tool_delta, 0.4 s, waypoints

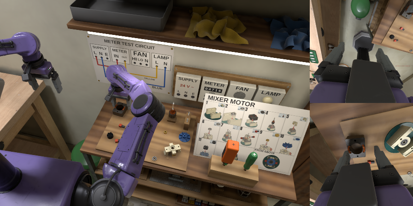R -165 873 769, 1 100 -1, 97 -1 -26, 72. L -439 654 671, 0 100 0, 99 0 -16, 94. Base. Camera 947, 0 74 67, 100 0 0

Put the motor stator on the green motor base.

R501484505501501511500 L500501500 B500500500
